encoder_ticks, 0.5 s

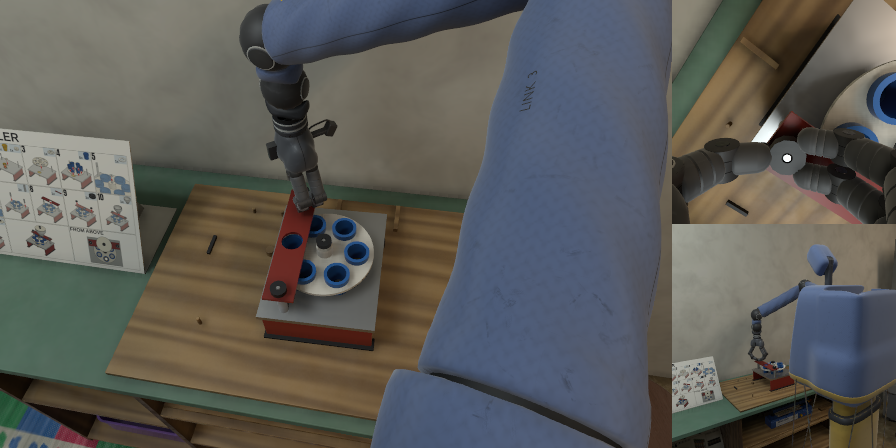R joints 106 22 -123 98 -62 11 -42, 782 -91 173, 0 -1 -100, -90 -44 1, 18, tips 0 -21 158, 15 20 160, -15 19 160. Torso joints 843. Camera 141 -215 907, 61 6 -79, 4 -100 -4
3252,2301,644,3163,1344,2169,1572,18,0,-21,158,15,20,160,-15,19,160,843

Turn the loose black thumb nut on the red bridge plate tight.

3204,2324,722,3146,1272,2147,2197,3,0,-17,157,15,15,158,-15,15,159,841
